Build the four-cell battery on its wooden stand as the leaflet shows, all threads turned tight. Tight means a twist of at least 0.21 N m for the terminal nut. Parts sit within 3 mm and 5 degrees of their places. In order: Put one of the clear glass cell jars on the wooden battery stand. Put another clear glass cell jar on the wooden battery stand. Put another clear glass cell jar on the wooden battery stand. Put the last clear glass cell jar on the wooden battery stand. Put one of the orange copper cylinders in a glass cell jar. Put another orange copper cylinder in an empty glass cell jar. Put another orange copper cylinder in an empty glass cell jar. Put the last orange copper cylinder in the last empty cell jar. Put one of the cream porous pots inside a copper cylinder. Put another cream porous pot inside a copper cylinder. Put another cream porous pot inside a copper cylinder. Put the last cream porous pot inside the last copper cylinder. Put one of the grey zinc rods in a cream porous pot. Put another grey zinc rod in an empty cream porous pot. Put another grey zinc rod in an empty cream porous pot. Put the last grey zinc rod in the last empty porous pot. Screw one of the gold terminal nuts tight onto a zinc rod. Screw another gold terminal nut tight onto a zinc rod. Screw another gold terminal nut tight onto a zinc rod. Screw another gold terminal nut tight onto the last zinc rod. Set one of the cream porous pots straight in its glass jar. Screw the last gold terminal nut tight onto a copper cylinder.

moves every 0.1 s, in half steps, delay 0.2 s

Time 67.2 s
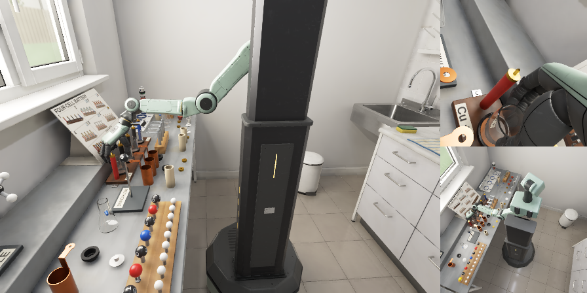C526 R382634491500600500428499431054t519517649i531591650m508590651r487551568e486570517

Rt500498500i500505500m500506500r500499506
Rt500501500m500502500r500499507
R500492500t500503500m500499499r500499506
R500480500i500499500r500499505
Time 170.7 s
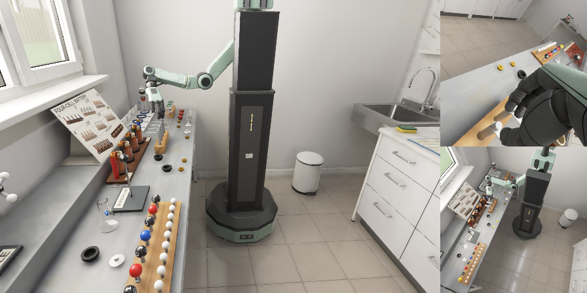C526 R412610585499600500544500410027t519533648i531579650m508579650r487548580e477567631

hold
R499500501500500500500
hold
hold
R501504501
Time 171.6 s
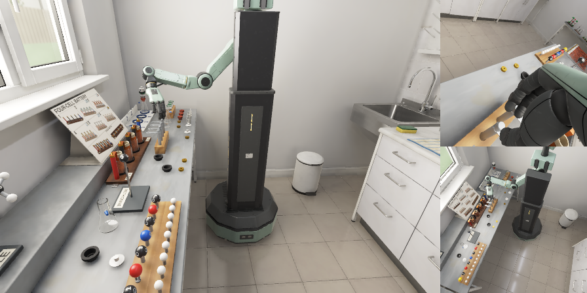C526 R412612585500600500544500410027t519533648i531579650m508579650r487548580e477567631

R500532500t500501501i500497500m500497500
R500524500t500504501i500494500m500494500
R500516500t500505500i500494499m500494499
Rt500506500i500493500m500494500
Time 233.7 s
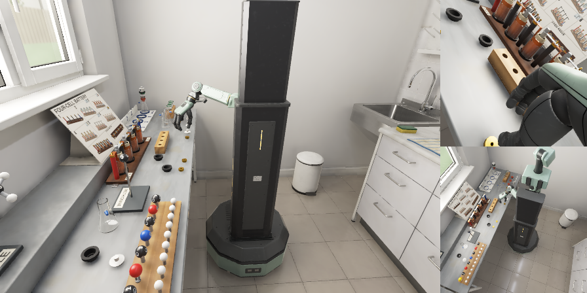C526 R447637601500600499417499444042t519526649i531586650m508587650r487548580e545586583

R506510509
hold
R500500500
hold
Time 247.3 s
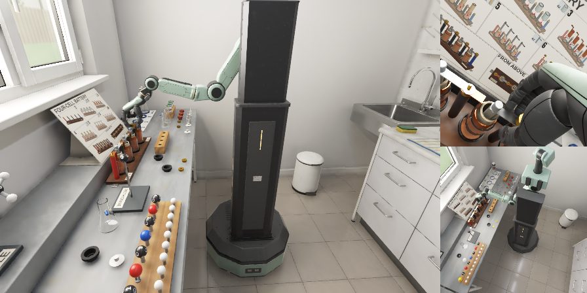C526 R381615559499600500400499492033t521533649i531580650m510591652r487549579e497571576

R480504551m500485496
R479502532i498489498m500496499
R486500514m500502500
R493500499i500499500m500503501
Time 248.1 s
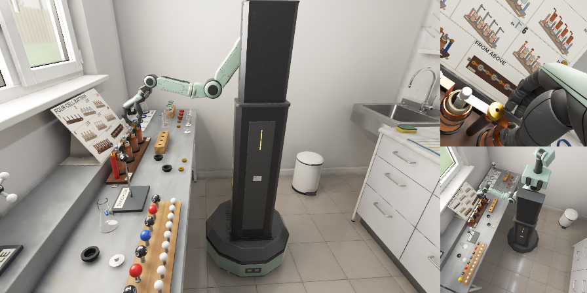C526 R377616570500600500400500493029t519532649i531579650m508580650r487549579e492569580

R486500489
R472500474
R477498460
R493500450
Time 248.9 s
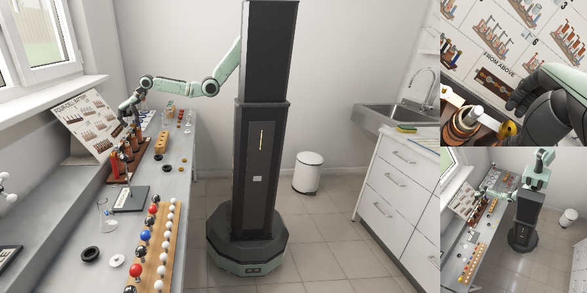C526 R374616559500600500400500493037t516524649i531580650m508580650r487549579e489566574

R542502523t499500500
R524498544
R507502558t498498500
R498506566t499499500m498488496
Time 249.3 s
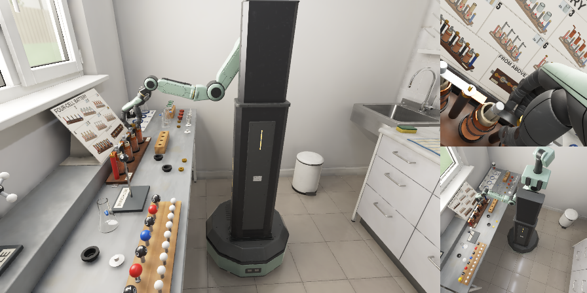C526 R382615558499600500400499493031t521534648i531580650m509588652r487549579e497571575

R486504557m499484495
R474504542i497490499m500490497
R465500510i498489498m500499500
R460498480i500497499m500503501
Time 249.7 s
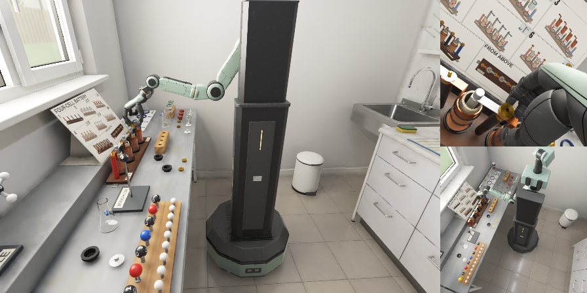C526 R379616569500600500400500493030t520532649i531584650m508578649r487549579e493569579

R475500455i500501500
R492500446m500502501
R506498443
R516498445t512508500
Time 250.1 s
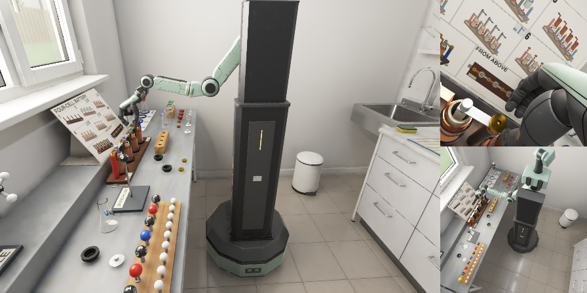C526 R373616565500600500400501493033t511528648i530579649m508580649r487549579e488565577

R530498462t512513499
R545502492t504506499
R541502521t499500500
R524498544
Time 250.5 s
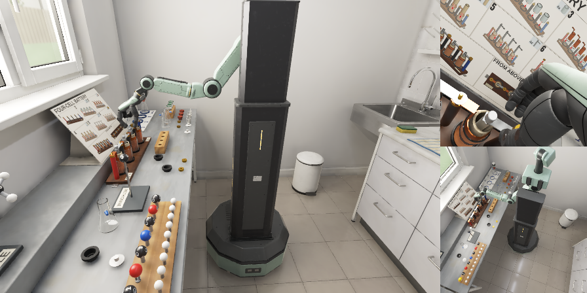C526 R378616556500600500400500493028t522533648i530580650m508580650r487549579e494570574

R508500559
R498504566m498488497
R486504557m498484496
R474504542i498490499m499490497
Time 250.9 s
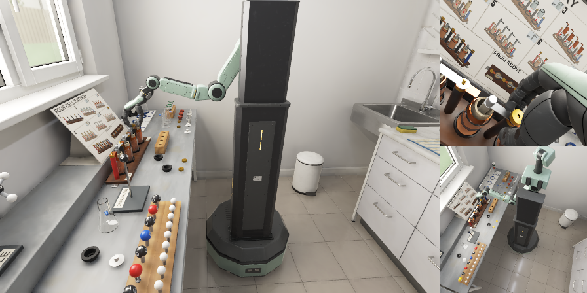C526 R381615563499600499400499492036t520533648i532586651m509590652r487549579e496571578

R466500511i499489499m500499500
R460498480i500497500m501503501
R475500455i500501500
R490500445
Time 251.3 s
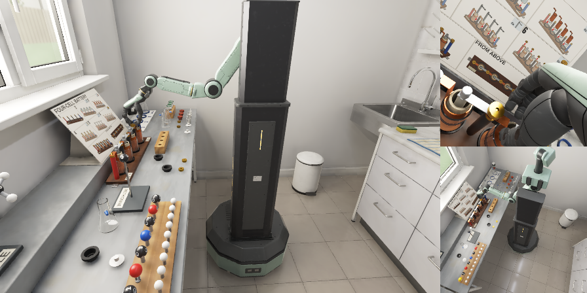C526 R375616570500600499400500493027t520532649i531578650m508578649r487549579e489566579

R506498443
R517498443t513506500
R533498456t516511500
R544500487t507508499
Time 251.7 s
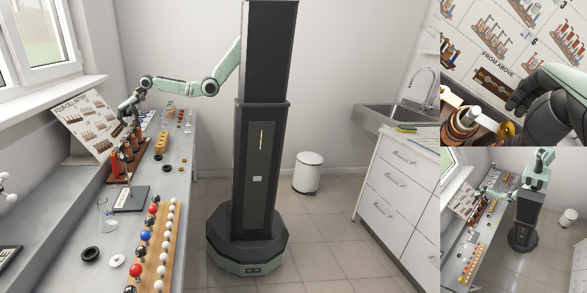C526 R374616560500600500400500493038t512523649i531580650m508580650r487549579e489566574

R541502521t500501500
R524500547t497499500
R508500559
R497504568m497489497
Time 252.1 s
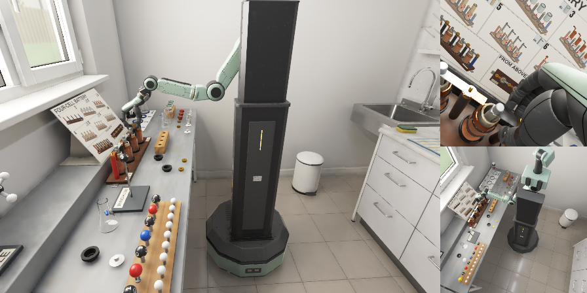C526 R381615557499600500400499493031t522533648i531580650m510586651r487549579e497571575

R486504557m497484496
R474504545i497492498m498488496
R467500513i498490498m500498499
R462498482i499497499m501503501
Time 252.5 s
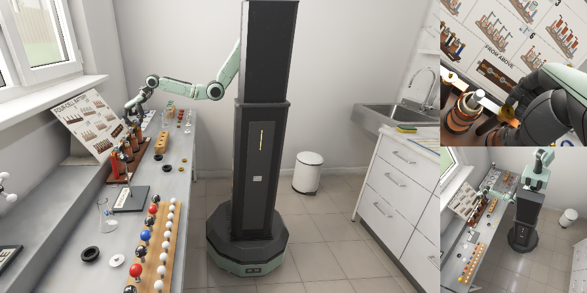C526 R379616569500600500400500493030t520532648i531584651m508579649r487549579e493569579

R473500456i500500501
R490500445
R506498443
R517498443t513505501i500501500
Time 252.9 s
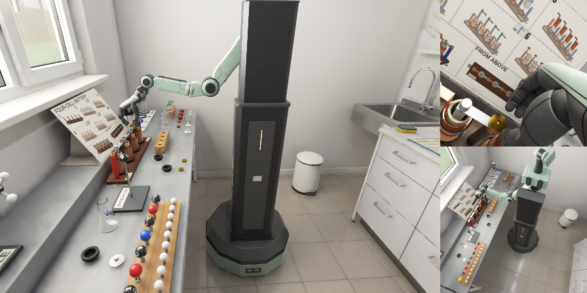C526 R372616565500600500400500493032t511529648i530579650m508580649r487549579e488565577

R531498458t517511500
R545502486t508508499
R541504521t500501500
R524498547
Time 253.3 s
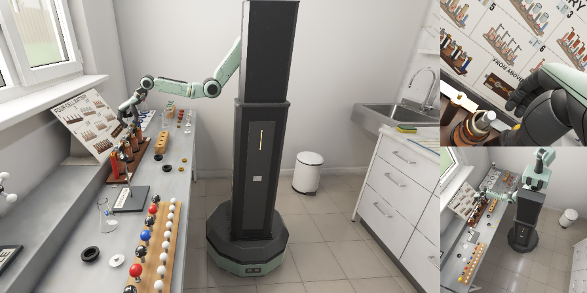C526 R378616555500600500400500493029t522532648i530580650m508580650r487549579e494570574

R507500561
R497504568t498499500m497489497
R486504557m497483496
R476502544501502499500i497491498m499487497
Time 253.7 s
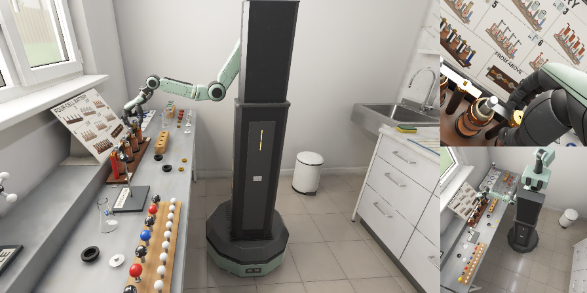C526 R381615563499600499400499492036t520532649i532584651m509591652r487549579e496571578

R484500507500488506500i498490498m500499500
R497498472499472510500i500497499m500503501
R506502460500464508500i501500500
R503500466500466503500i501500500
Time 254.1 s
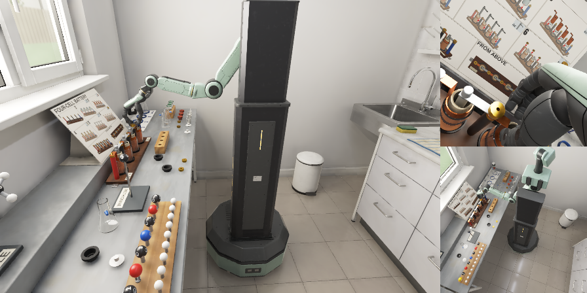C526 R377616569497600499401497486027t519532649i530579650m508577649r487549579e494570580

R503500483500478500500m500501500
hold
hold
hold
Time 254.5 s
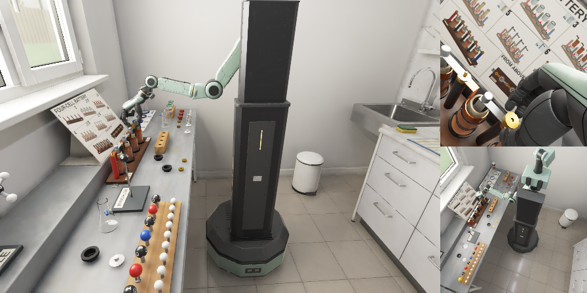C526 R378616563495600499406495466029t519532649i531580650m508580650r487549579e493569580

Rt500501500i500499500m500499500
Rt500505500i500496500m500496500
Ri500496500
Rt500504500i500495500m500499500
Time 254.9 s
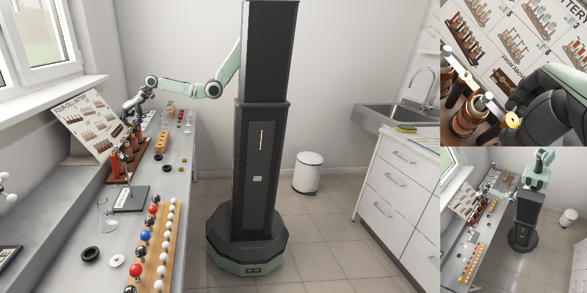C526 R378616563495600499406495466028t519532649i531580650m508579650r487549579e493569580

Rt500499500i500495500m500501500
Rt500500499i499500500m500499500
Rt501510497i499496498m500494498r500500499
Rt502520494i498492497m500490496r500500496
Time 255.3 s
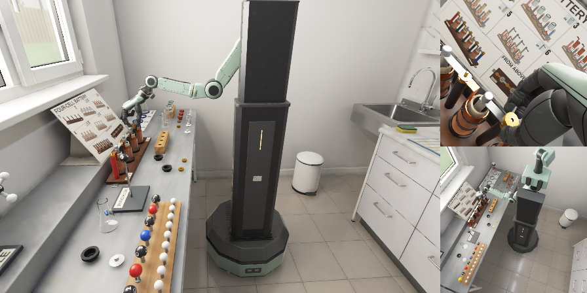C526 R378616563495600499406495466022t519536648i531576650m508578650r487549579e493569580

R501500501t502521494i498490497m500490496
Rr500500496
R500498500500502500500m500490496r500500497
R500498500500518500500i499490497m500489496r500500497
R500500500500536500500t501520494r500501497
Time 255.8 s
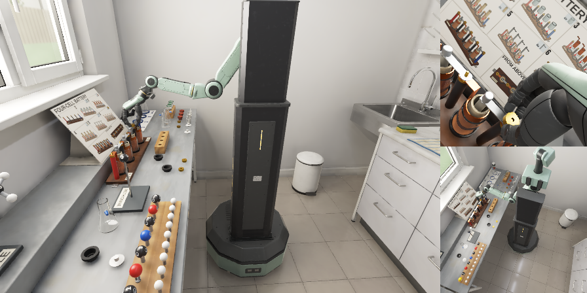C526 R378616563495600499406495466018t520539648i531575650m508577649r487549574e493569580

R500500500500548500500t502521493i498490497r500501497
R500500500500554500500t504522493i498490497r500501497
R500500500501558501500m499488495r500501497
R499500499501558501500t507525491i498489496m499486494
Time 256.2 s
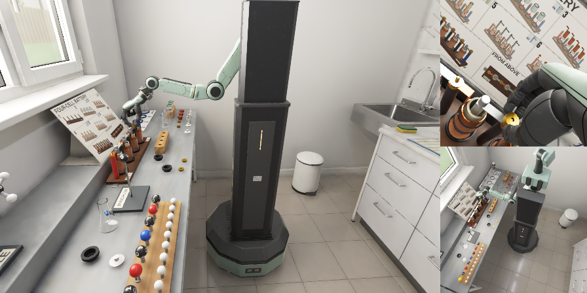C526 R378616562495600499400495494018t516539648i531574649m508577650r487550570e496571576

R499500499500556500500t508527490i497488495m499485493r500501498
R500498500500554500500t509527490i497488496r500501499
R500498500501554499500t511527490
R500498500501554499500
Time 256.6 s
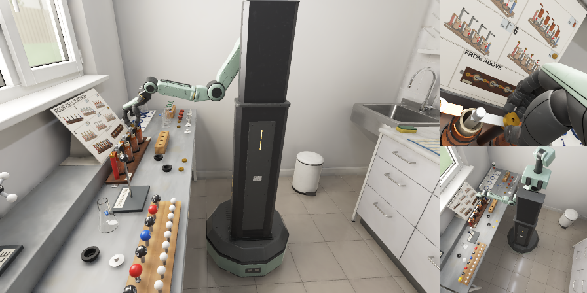C526 R378616562495600501407495536017t515539647i531573649m508577650r487551567e494569570

R500498500500554500500
R500498500500552500500
R497498500501546499500t514527490m499486494
R500500503501540499500
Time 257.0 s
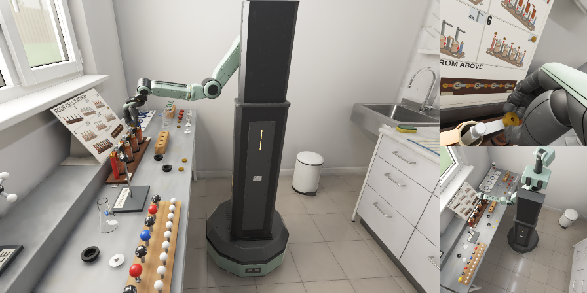C526 R377616562496600503428495570017t516539647i532573649m508577649r487551567e487563564

R503500503500526500500
Rt500524491i497490496m500481493
Rt493516494i498491497m500480493
Rt492514494m500484494
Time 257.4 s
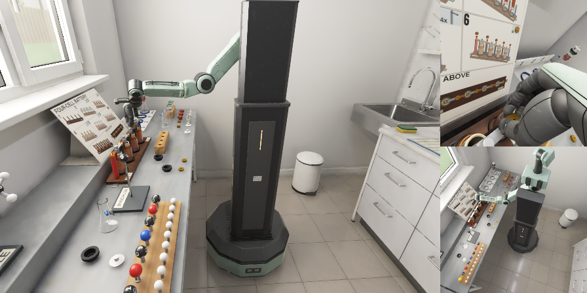C526 R376616562497600504447495585005t531549645i530569648m507578649r487551567e481557560

Rt495511496i499491497m499486494
Rt494506498i499495498m499490496r500499502
R511506500t492491502i500504500m499498498r500499506
Rt489479505i501511501m500505500r500497511
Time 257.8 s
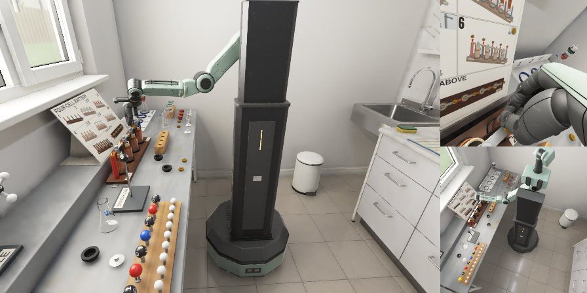C526 R376615562496600504447494585000t533555643i530568648m508574649r487551567e481557561

Rt489476506i501511502m500506501r500498510
Rt487475505m500506501
Rt488484501m500503500
Rt496497500i500501500m500501500
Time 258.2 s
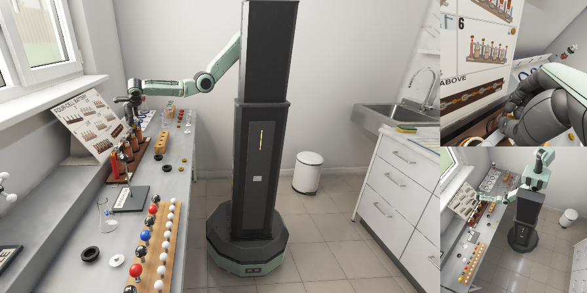C526 R377615562497600504448495585025t524535648i531579650m508580650r487548579e481557561

Rt500503500
Rt502505500m500499500
Rt502504500
Rt501502500
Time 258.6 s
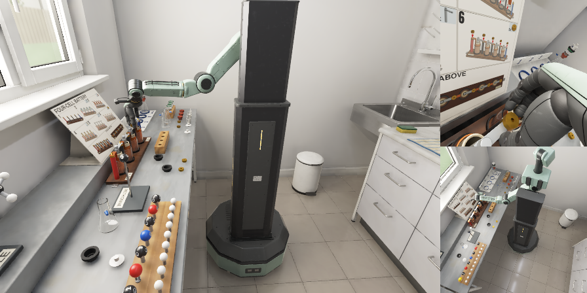C526 R377616562497600504447495585033t518529649i531581650m508581650r487548580e481557561

hold
R500500500500498500500
R503500500500480500500
R504500501500456500500
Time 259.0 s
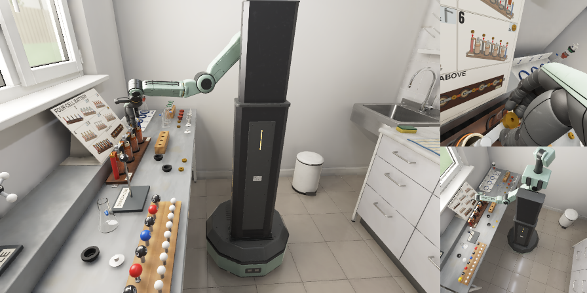C526 R377616562497600504447495585030t519531649i531581650m508581650r487548580e481557561

R506500503500442500500
R503498503500436500500
R501500504500436500500
R501500501499438501500
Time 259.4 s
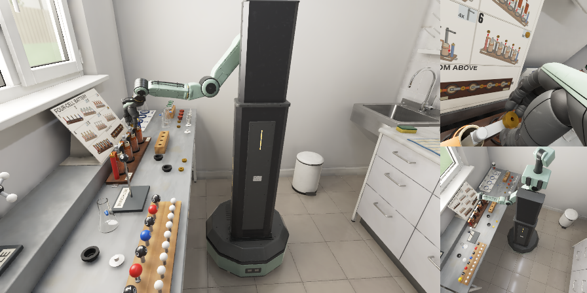C526 R378616562497600504422495562030t519531649i531581650m508581650r487548580e491566567

R500500500499440501500
R500500503499442501500
R500500503499442501500
R501500501499442501500
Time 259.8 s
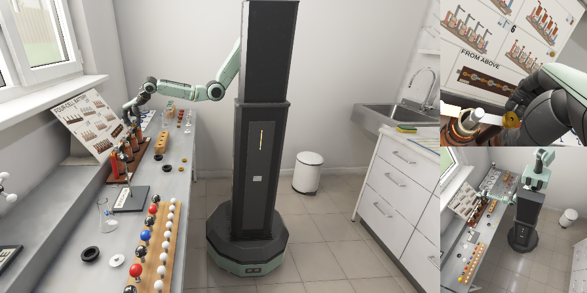C526 R378616563495600502402495519030t519531649i531581650m508581650r487548580e496571574

R500500500499444499500t500502500i500498500m500498500
R499500501499454499500t500505500i500494500m500495500
R499500501497466500500t500505500
R500500500497482500500t500505500i500494500m500495500
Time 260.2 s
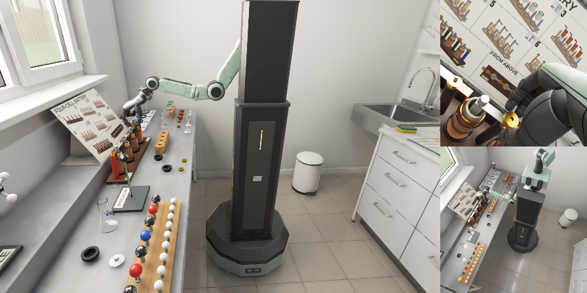C526 R378616563495600500403495477028t519533649i531580650m508579650r487548580e494570579

R501500499500498500500t500500499i500498500m500499500
R501500499500516500500t501511497i499494498m500496498r500500498
R501500499499532499500t502522493i498489496m500490496r500500496
R501500499500542500500t504530489i498485494m499486493
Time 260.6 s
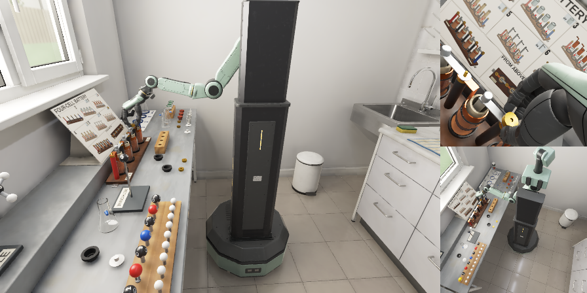C526 R378616563494600499405494468021t519535649i531575651m508576650r487548580e494570580

R501498499501548501500i498486495m499486494r500500496
R501498499500550500500m499485494r500500497
R500498500500550500500t508528490r500500497
R499498499500550500500t510527490m500484493r500501497
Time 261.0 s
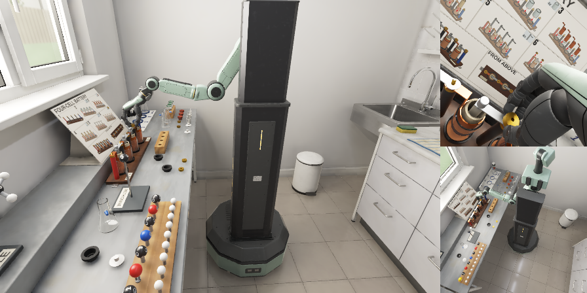C526 R378616563495600500400495500017t515539647i532573649m507576650r487549575e496571575

R499498499503552500500
R499498499503552500500t514527490i496487495r500501497
R499498499500550500500
R500498497500544500500t516528490i496485495r500501497
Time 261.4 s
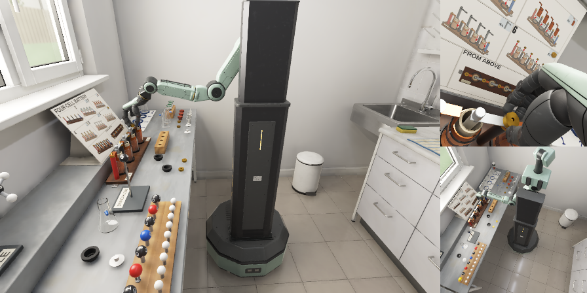C526 R378616563495600503408494538016t512539647i532573650m508575649r487550571e494569570

R499496496500536500500m499488495
R499498496500522500500
hold
R497498494t515528490i497482494m500490496r500501499
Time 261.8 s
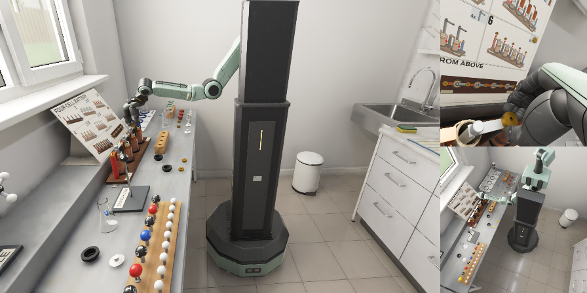C526 R378616563496600504423494563015t514539647i531575650m507572648r487551568e490565566

hold
Rt512522493i497486495m500493497r500501500
Rt504507499i499495499m500498499r500500501
Rt499500500i500501500m499500500r500499501
Rt500500499m500501500
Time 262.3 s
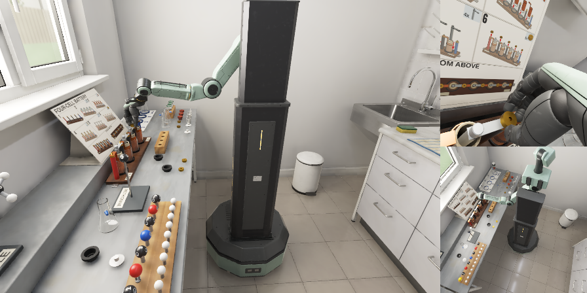C526 R378616563496600504424494565015t514539648i531575650m507572649r487552567e490565566

Rt501500500i500501500
Rt502500500i500501500m500500499
Rt502498500i500503500m500502499
Rt504495500i499505500m500505500r500499503
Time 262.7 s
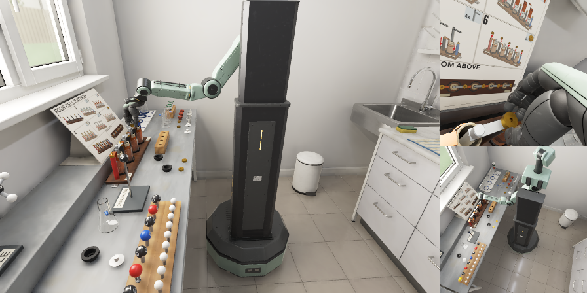C526 R377616563496600504424494565020t512537648i531577651m507575649r487551568e489565565

Rt506494500i499503499m501506500r500499506
Rt504497501m502505501r500499507
R501500501t502499501m501502501r500499507
Rm500500501r500499505
